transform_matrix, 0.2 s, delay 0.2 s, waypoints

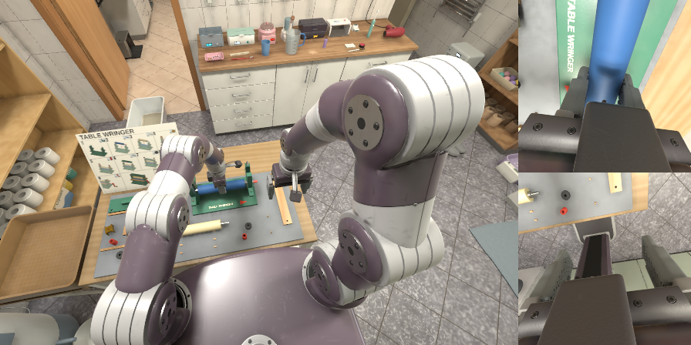R 314 -155 1228, 0 0 -100, 0 -100 0, 94. L 528 61 959, 1 0 -100, 100 0 1, 41. Base. Camera 13 -13 1810, 55 -10 -83, -18 -98 0
right matrix: 1.000 0.000 -0.002 0.314 0.000 -1.000 0.000 -0.155 -0.002 0.000 -1.000 1.228; gripper: 0.094
left matrix: -0.004 1.000 0.009 0.528 1.000 0.004 0.001 0.061 0.001 0.009 -1.000 0.959; gripper: 0.041
base: 0.000 0.000 0.000

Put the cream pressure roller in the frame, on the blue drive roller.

right matrix: 1.000 0.000 -0.001 0.313 0.000 -1.000 0.000 -0.154 -0.001 0.000 -1.000 1.229
left matrix: -0.014 1.000 0.007 0.527 1.000 0.014 0.004 0.062 0.004 0.007 -1.000 0.964; gripper: 0.056
